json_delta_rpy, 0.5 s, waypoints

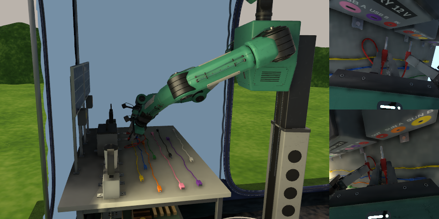R 721 -209 64, 28 53 -80, 19 -85 -50, 13. L 700 -125 51, 46 -38 -80, 18 -84 51, 13. Base. Camera 486 1308 509, 2 -98 -20, -100 -2 2

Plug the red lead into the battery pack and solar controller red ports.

{"right": {"position": {"x": 0.5, "y": 2.3, "z": -2.4}, "rotation": {"roll": -0.4, "pitch": 0.0, "yaw": 0.0}, "grip": 0.00}, "left": {"position": {"x": 1.7, "y": -0.5, "z": -1.7}, "rotation": {"roll": 0.1, "pitch": -0.3, "yaw": -0.1}, "grip": 0.00}}
